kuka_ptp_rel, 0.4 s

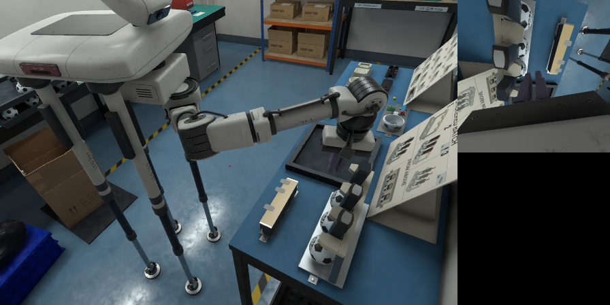R joints 60 112 -84 82 116 -104 108, 743 -145 1082, -13 3 -99, -98 -13 13, 9. Torso joints 620. Base. Camera 689 -716 1631, -29 69 -66, 95 31 -10

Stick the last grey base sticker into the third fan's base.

PTP_REL {A1 7.94, A2 -4.80, A3 4.06, A4 22.78, A5 -3.38, A6 6.53, A7 -13.68}
GRIP(26.9)
